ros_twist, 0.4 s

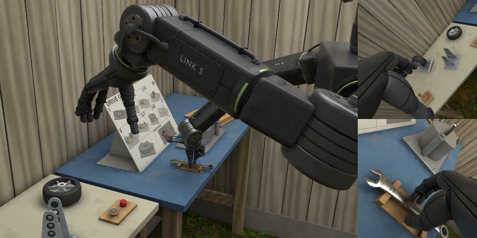R 495 -476 24, -1 -1 -100, -7 -100 1, 26, tips 12 20 105, 20 58 105, 5 59 105, -8 34 55, -18 33 50. L 512 319 503, 0 0 -100, -90 43 0, 81, tips 13 10 103, 18 -89 104, 3 -90 105, -11 -90 102, -24 -88 86. Base. Camera 270 970 782, 18 -91 -37, -98 -20 2

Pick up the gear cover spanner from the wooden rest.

right_twist: {linear: {x: -0.002, y: 0.002, z: 0.001}, angular: {x: 0.02, y: -0.01, z: 0.00}}
right_gripper: {position: 0.016}
right_thumb: {thumb_x: 0.002, thumb_y: 0.014, thumb_z: 0.002}
right_index: {index_x: 0.000, index_y: -0.008, index_z: 0.000}
right_middle: {middle_x: 0.000, middle_y: -0.013, middle_z: 0.000}
right_ring: {ring_x: 0.000, ring_y: 0.000, ring_z: 0.000}
right_little: {little_x: 0.000, little_y: 0.000, little_z: 0.000}
left_twist: {linear: {x: 0.000, y: 0.000, z: 0.000}, angular: {x: 0.00, y: 0.00, z: 0.00}}
left_gripper: {position: 0.081}
left_thumb: {thumb_x: 0.000, thumb_y: 0.000, thumb_z: 0.000}
left_index: {index_x: 0.000, index_y: 0.000, index_z: 0.000}
left_middle: {middle_x: 0.000, middle_y: 0.000, middle_z: 0.000}
left_ring: {ring_x: 0.000, ring_y: 0.000, ring_z: 0.000}
left_little: {little_x: 0.000, little_y: 0.000, little_z: 0.000}
cmd_vel: {linear: {x: 0.000, y: 0.000}, angular: {z: 0.000}}
